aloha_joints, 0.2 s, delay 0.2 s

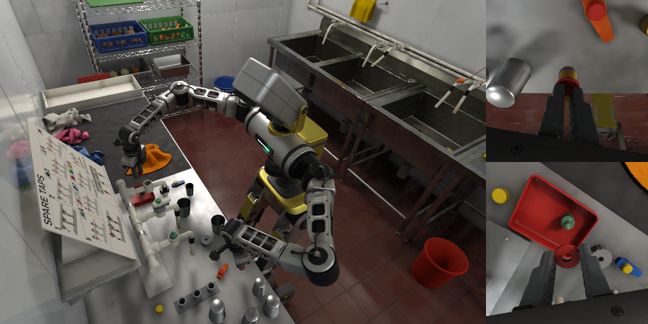R joints 93 51 -104 80 -86 79 -107, 511 -327 143, 0 0 -100, -70 -71 0, 27. L joints 90 55 -113 123 -93 78 -127, 306 217 93, -20 5 -98, -25 -97 0, 8. Torso joints 429. Base. Camera 643 662 1095, -41 -61 -68, -86 51 7
[1.576, 0.956, -1.971, 2.141, -1.617, 1.359, -2.221, 0.07, 1.621, 0.891, -1.821, 1.391, -1.501, 1.371, -1.875, 0.24, 0.429, 0.000, 0.000, 0.000]

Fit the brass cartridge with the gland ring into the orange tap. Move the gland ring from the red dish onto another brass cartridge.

[1.682, 0.995, -1.891, 2.191, -1.486, 1.478, -2.200, 0.00, 1.749, 0.855, -1.758, 1.564, -1.452, 1.524, -1.669, 0.00, 0.429, 0.000, 0.000, 0.000]
